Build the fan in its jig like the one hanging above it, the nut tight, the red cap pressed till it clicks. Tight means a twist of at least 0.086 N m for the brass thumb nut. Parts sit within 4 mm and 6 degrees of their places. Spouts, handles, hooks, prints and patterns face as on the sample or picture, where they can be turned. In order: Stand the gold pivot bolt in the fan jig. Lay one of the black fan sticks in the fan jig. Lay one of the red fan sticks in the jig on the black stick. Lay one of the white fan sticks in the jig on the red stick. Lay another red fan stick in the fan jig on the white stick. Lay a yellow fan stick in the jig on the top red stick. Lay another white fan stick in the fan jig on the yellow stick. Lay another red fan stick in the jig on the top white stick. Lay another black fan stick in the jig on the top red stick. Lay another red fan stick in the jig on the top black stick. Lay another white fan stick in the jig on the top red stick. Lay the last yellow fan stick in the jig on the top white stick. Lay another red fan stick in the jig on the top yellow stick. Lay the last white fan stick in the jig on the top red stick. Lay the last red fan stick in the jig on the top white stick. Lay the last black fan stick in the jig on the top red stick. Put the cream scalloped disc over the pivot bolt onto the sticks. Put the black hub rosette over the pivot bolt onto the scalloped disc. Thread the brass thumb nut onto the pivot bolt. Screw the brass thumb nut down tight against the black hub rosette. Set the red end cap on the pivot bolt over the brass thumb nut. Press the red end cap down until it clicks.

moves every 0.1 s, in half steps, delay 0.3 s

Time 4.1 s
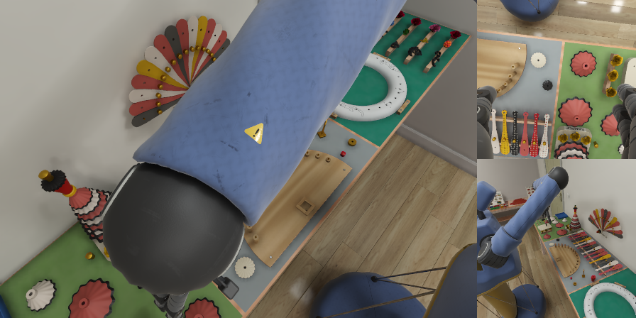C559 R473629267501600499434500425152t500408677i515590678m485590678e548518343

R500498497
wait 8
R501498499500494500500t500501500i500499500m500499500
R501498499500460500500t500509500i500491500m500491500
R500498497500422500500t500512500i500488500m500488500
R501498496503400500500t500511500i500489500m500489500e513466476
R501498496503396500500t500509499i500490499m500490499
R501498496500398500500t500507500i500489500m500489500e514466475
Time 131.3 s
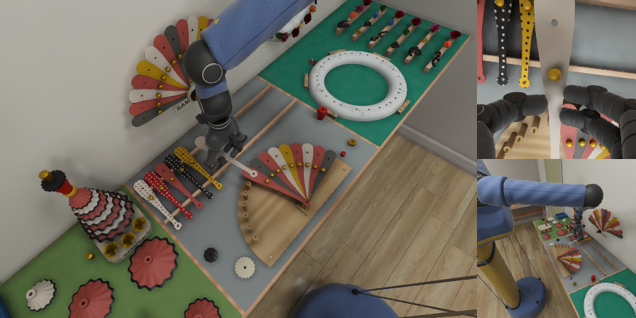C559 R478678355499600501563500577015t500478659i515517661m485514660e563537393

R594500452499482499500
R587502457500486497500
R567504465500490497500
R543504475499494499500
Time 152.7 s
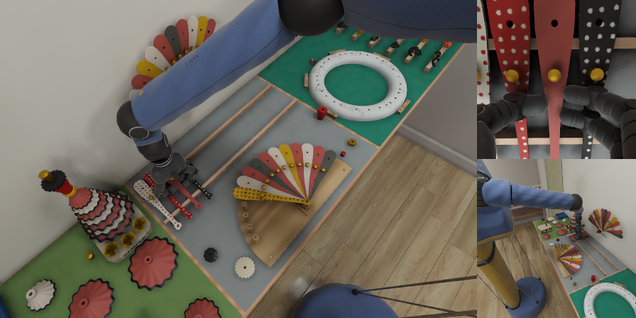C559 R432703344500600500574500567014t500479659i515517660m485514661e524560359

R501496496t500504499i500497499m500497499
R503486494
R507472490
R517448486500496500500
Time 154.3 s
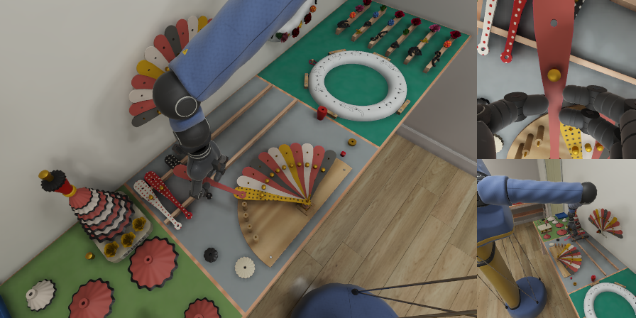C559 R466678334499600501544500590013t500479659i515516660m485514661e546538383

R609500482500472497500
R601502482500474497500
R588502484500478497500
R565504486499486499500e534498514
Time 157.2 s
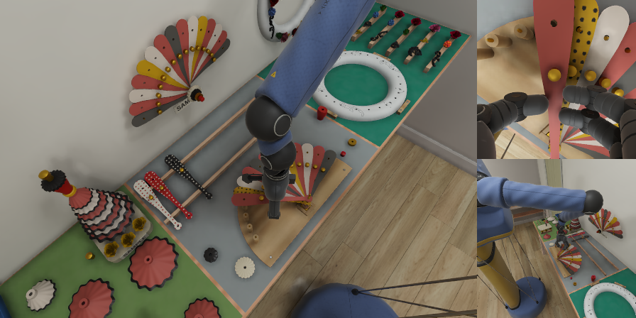C559 R510689324500600500508500600013t500479659i515516660m485514661e567542394

R501518496
R501516499
R501512499
hold
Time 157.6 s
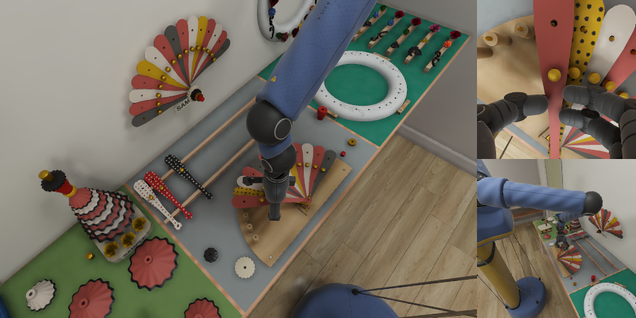C559 R510691323500600500506500600013t500479659i515516660m485514661e566544393

hold
hold
Rt500502499i500498499m500498499
R500498497t500499500i500499500m500499500
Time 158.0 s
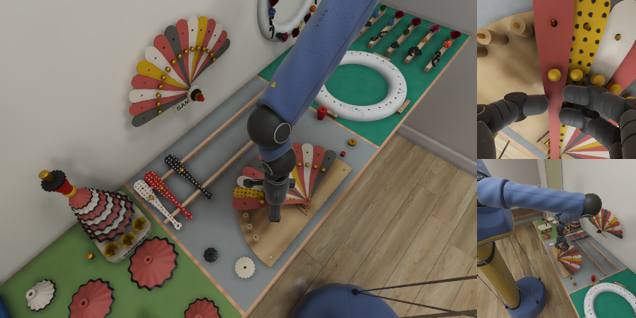C559 R510694323500600501506499600013t500479659i515516660m485514661e566546393

Rt500498500i500502500m500502500
Rt500497500i500503500m500503500
Rt500496500i500505500m500505500
Rt500493500i500508500m500511500
Rt500489501i500512500m500515500
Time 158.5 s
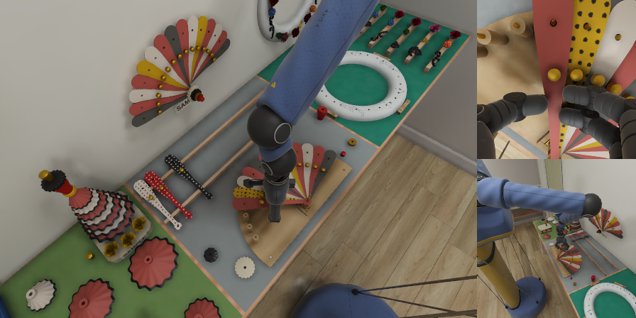C559 R510694323500600501506499600015t500478659i515517660m485514661e566546393

Rt500493501
Rt500496500
Rt500500499
R500490497
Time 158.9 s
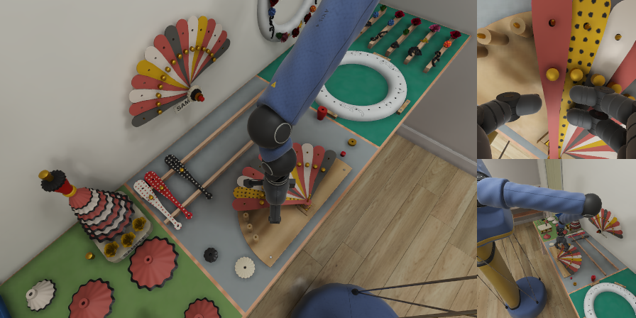C559 R510694323500600501506499600035t500469660i515526660m485526661e566546393

R500478497m500500499
R490466504500506500500
R476460518500518500500
R450466521500526500500
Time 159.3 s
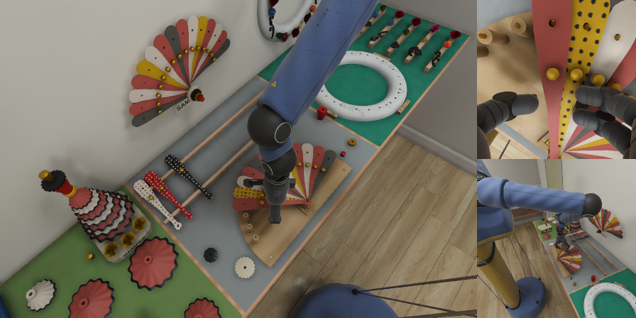C559 R510693323500600501506500600041t500468659i515531660m485531661e566546393

R418478511500530500500
R394488498499530499500e437500470
R386494489500528500500
R386496484500524500500
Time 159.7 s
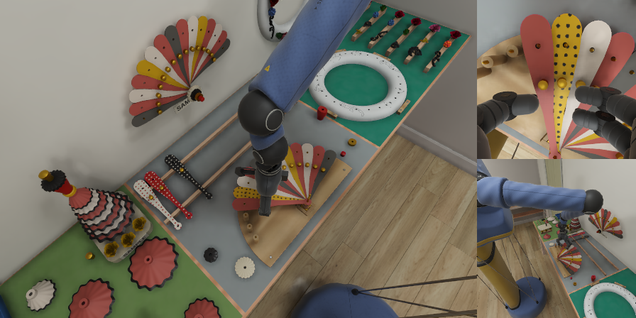C559 R503687327499600500520500598040t500468659i515531660m485531660e566542394

R388498481501522501500
R388498481501522501500
R388498481501522501500
R390496482501522501500
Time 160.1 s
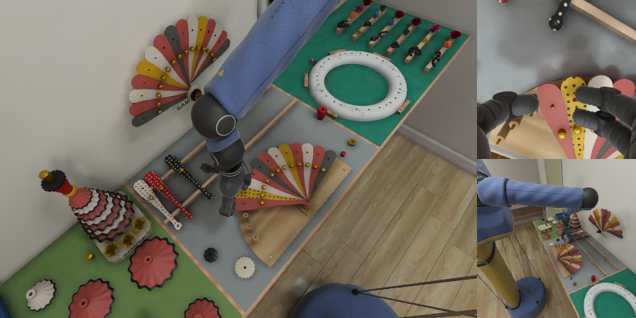C559 R479686325501600499538500592040t500468659i515531660m485531660e552543386

R387496482501522501500
R388498484501522501500
R387500482501524501500
R393508488501522501500
